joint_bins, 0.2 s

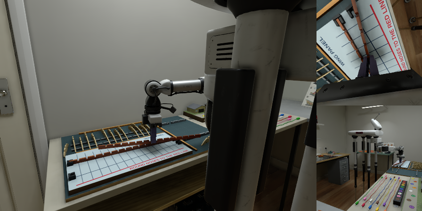R joints 63 95 -89 133 -85 88 -5, 592 19 72, 0 0 -100, -96 27 0, 6. Torso joints 644. Base. Camera -5 346 388, 84 -49 -24, -51 -86 0

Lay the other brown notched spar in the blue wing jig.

102 128 128 133 128 128 129 0 128 128 128 128
